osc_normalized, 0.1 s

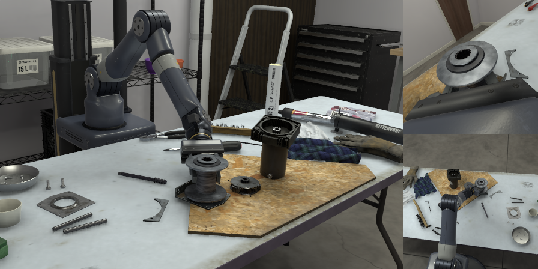R 750 -124 806, 77 -53 -35, -57 -82 0, 49. Camera 1505 -863 1266, -69 65 -31, 68 73 4

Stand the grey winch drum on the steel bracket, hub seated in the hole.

[0.000, 0.000, -0.006, 0.000, 0.000, 0.000, 0.29]
